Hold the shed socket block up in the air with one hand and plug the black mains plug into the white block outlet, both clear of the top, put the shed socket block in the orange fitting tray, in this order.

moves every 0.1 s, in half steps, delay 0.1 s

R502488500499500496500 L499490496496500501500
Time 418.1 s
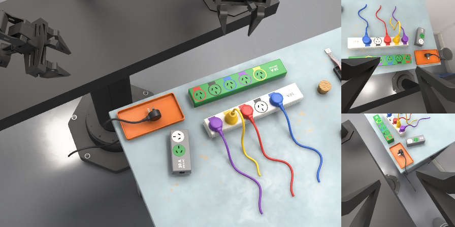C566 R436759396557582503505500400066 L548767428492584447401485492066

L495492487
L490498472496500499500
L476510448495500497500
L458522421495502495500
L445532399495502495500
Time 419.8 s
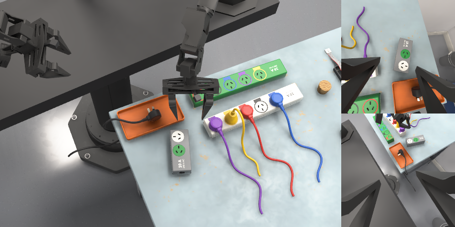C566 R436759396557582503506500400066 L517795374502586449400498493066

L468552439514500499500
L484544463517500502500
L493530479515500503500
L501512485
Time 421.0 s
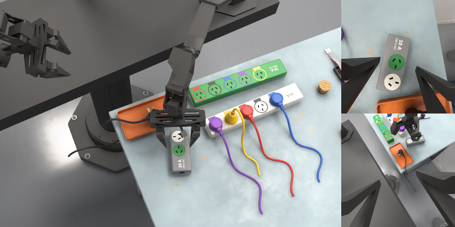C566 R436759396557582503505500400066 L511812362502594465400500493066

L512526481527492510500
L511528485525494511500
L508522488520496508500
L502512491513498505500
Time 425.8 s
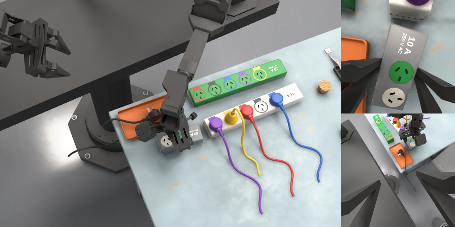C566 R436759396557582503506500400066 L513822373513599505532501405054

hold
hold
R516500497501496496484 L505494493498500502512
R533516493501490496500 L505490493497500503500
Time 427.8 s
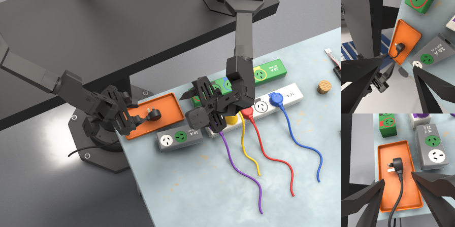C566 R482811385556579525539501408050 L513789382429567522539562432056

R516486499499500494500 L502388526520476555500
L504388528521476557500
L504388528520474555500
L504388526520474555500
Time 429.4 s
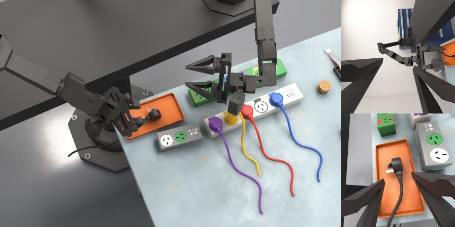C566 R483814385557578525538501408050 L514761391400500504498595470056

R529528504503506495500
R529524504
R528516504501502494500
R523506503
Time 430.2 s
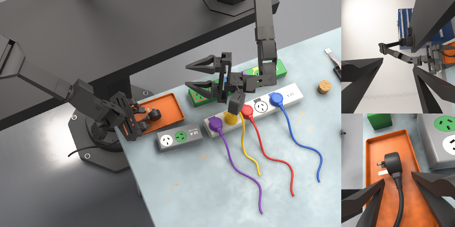C566 R486823386558578524535504406050 L514761391400500504498595470056

R514482499499500494460
R514482499499500494460
R514482499499500494462
hold
hold
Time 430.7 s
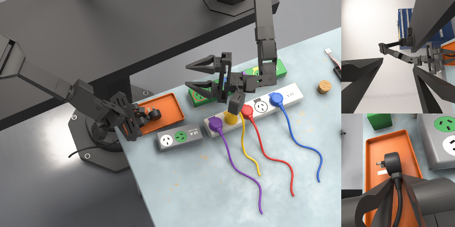C566 R486823386558578524535503406015 L514761391400500504498595470056

hold
R514470499
R516446497498500492500
R517416494500500490500 L505476497
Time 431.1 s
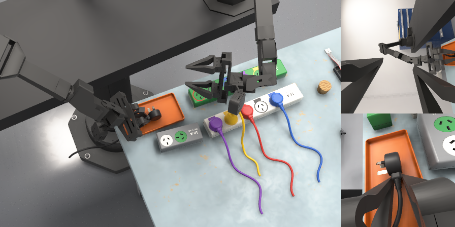C566 R486823386558578524535504406015 L514761391400500504498595470056

R520386489499498486500 L510494481496498501500
R529360473497496476500 L520518459
R535350453492494465500 L531546434496500501500
R541350436489492451500 L537562418
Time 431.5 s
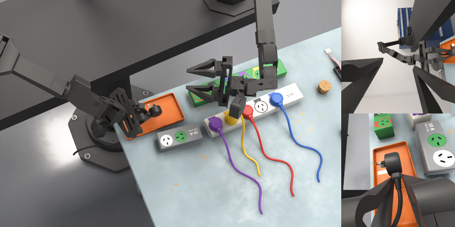C566 R487814385559576526537503407015 L516764388400500504498595470056

R547348424489490441500 L540568409494500501500
R550356419488490437500 L527562416
R549372418490492437500 L503548432
R544388429494494444500 L476522454492500502500
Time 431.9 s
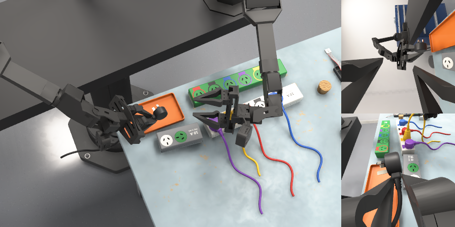C566 R493799375575560527543486411015 L521777374400500504499595470056

R535406445496494454500 L450492476490502502500
R527432463499496469500 L437474491490502502500
R518452482 L440470499
L457474499492500502500
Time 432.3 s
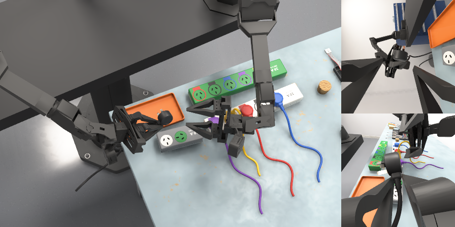C566 R497789366585544528542474413015 L515780370400499504498595469056

hold
R508474498498500492500
hold
hold
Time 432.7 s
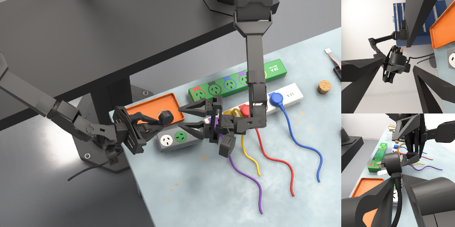C566 R497788366586542528542474413015 L511781370400499505498595468056

hold
hold
hold
hold
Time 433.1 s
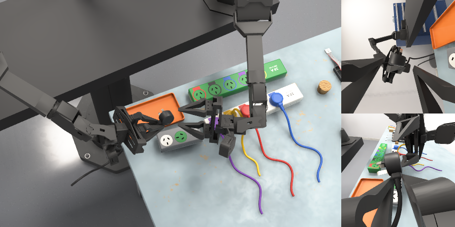C566 R498787366586542528542473413015 L511781370400499505498595468056

hold
hold
L493468497494498501500
L485466497498498500500
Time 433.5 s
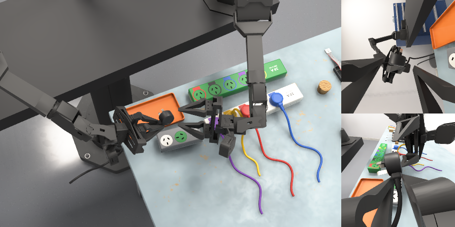C566 R498787366586542528542473413015 L511781370400499505498595468056

L472464496
L463464498498500502500
L459462499
L461464500
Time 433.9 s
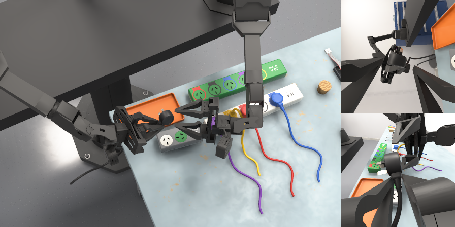C566 R498787366586542528542473413015 L507781369400499504498596471056

L469466501
L480466500492498502500
L488466501
hold
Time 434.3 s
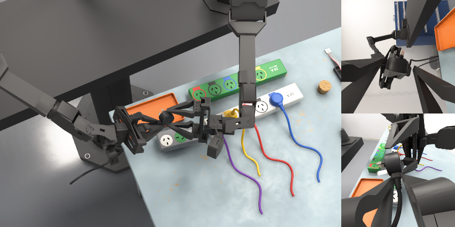C566 R498787366586542528542473413015 L503781370400499504498596472056

hold
hold
L496458501490500502460
L496458501490500502460
L496458501490500502460
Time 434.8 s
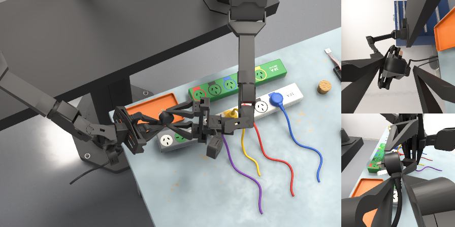C566 R498787366586542528542473413015 L503782370400499504498596472054

L498462500490500500490
R506474501499500494521 L498462500490500500490
L498462500490500500490
hold
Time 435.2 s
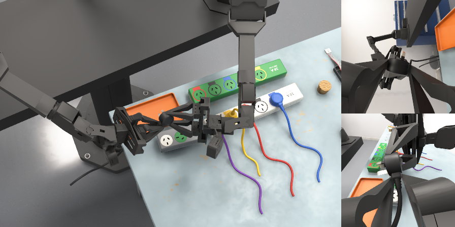C566 R497788365586542528541473413017 L503781370400499504498596472036

hold
R504472501
R494458499
R483442498 L498460500490498500500
R463426492 L506458501489494494500
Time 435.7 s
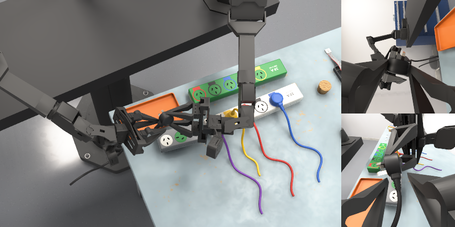C566 R497788365586542528541474413036 L503781370400499504498596472036

R447408483496500493530 L513454503485488487500
R436408481499502494500 L522434507476480475500
R434418488500504498500 L533418509468472464500
R437434503501506504500 L542408513462466457500
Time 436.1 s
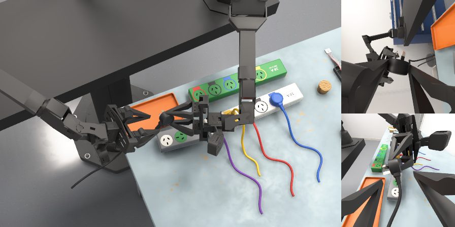C566 R491781364586542529542474413066 L503782370400506500506595470036

R443450519502508508500 L544406515461464453500
R454464522504510509500 L545408517461462451500
R465476520505512513500 L541412520461464451500
R489496515505512515500 L543414519461462451500
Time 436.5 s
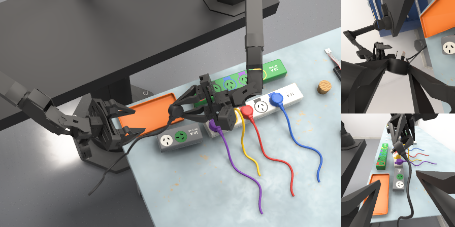C566 R481777365584547526539480410066 L509773373407529479536584459036

R511514506506512519500 L541414520461462451500
R528524498506510519500 L540414522463464451500
R540530493509510521500 L538414524463464451500
R543532489506510519500 L540416524463464451500
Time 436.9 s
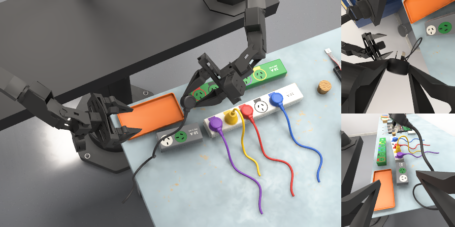C566 R481781366580556523534491406066 L516765375425547454565562457036

R545530490506510519500 L542416524460464449500
R543532493506510517500 L544416523460464449500
R540536495505508515500 L544414523460464449500
R538544496502506510500 L542412524460466449500
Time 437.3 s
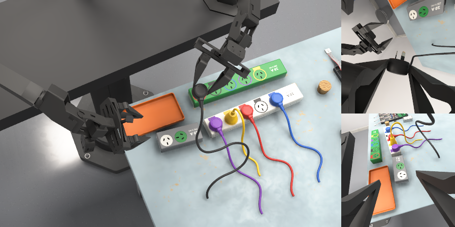C566 R487790365573565522527502404066 L523756378451556433587534465036

R536550498 L538412524461470451500
R535556501 L531420522464478459500
R531556503 L522432518472484465500
R527544502499502496500 L515446513
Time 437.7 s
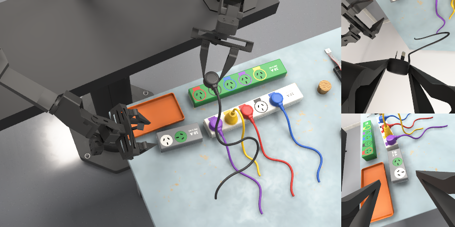C566 R491801364569569521525505403066 L529748381479553418598508480036

R523528501 L508458508485496487500
R518506500
hold
hold
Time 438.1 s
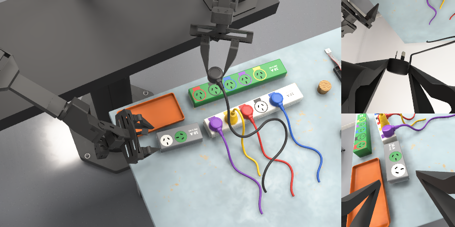C566 R493810365569570521524505403066 L531745382487550414599497484036

L498466509492502500500
hold
hold
L497468507
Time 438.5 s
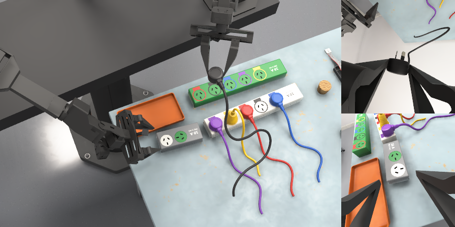C566 R493810365569570521524506403066 L531745382488550414599496484036

hold
hold
hold
hold
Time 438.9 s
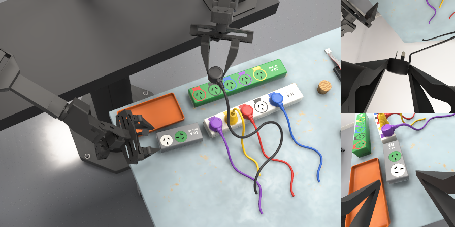C566 R493810365569570521524505403066 L531745382488550414599496483036

hold
hold
hold
hold
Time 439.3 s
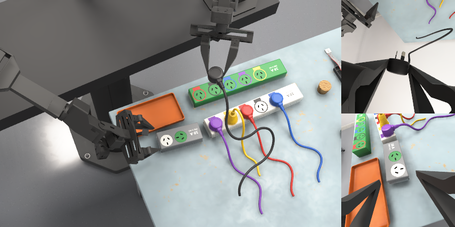C566 R493810365569570521524505403066 L531745382488550414599496483036

hold
hold
R518486500
R523492501498500492500
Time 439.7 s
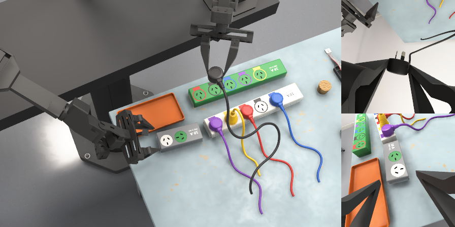C566 R493810365569570521524505403066 L531745382488550414599496483036

R528504506
R531512510
R531520512
R531522512
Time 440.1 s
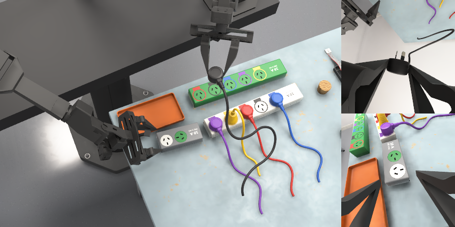C566 R495813365569569521524505403066 L531745382488550414599496483036

R531520510
R530514506
R527506502
R525498501
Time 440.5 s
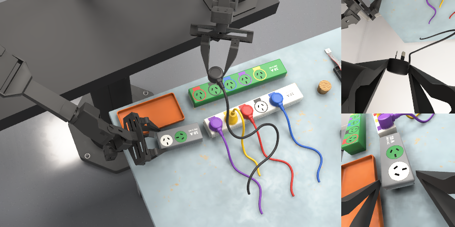C566 R498820367569569521524505403066 L531745382488550414599496483036

hold
hold
R514480499
hold
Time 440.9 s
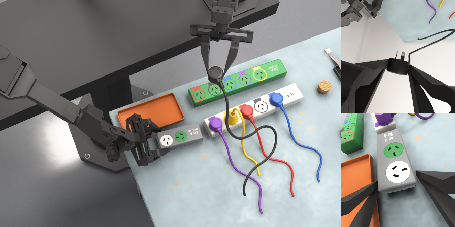C566 R499822368569569521524505403066 L531745382488550414599496483036

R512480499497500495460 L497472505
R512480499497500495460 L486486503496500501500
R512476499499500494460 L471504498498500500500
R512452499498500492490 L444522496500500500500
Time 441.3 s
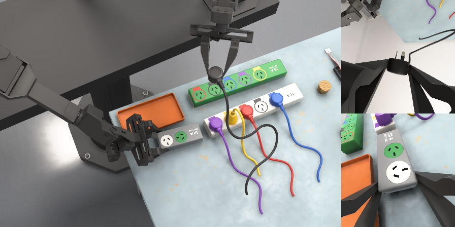C566 R499822368570569520524505403054 L531745382488550414599496484036

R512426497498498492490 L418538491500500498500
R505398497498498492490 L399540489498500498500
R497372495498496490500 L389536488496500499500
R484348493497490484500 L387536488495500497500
